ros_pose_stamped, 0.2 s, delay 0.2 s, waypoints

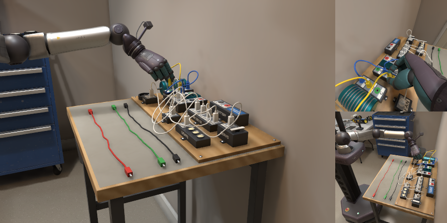R 693 161 917, 56 5 -83, 18 -98 6, 0, tips 12 37 124, 18 58 125, 7 45 63, -10 43 56, -22 42 51. Base. Camera 265 -842 1190, 36 87 -34, 92 -39 -2
pose: {position: {x: 0.6931, y: 0.1613, z: 0.9166}, orientation: {x: 0.951, y: 0.097, z: 0.293, w: 0.003}}
gripper: {position: 0.0000}
thumb: {thumb_x: 0.0123, thumb_y: 0.0374, thumb_z: 0.1238}
index: {index_x: 0.0181, index_y: 0.0577, index_z: 0.1255}
middle: {middle_x: 0.0067, middle_y: 0.0449, middle_z: 0.0631}
ring: {ring_x: -0.0099, ring_y: 0.0429, ring_z: 0.0556}
little: {little_x: -0.0219, little_y: 0.0417, little_z: 0.0512}
base: {forward: 0.0000, left: 0.0000, turn_left: 0.000}

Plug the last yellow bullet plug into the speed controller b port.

pose: {position: {x: 0.6951, y: 0.1559, z: 0.9036}, orientation: {x: 0.939, y: 0.016, z: 0.342, w: -0.003}}
thumb: {thumb_x: 0.0173, thumb_y: 0.0569, thumb_z: 0.1166}
index: {index_x: 0.0196, index_y: 0.0379, index_z: 0.1167}
ring: {ring_x: -0.0101, ring_y: 0.0424, ring_z: 0.0562}
little: {little_x: -0.0211, little_y: 0.0409, little_z: 0.0514}
base: {forward: -0.0001, left: 0.0002, turn_left: 0.001}
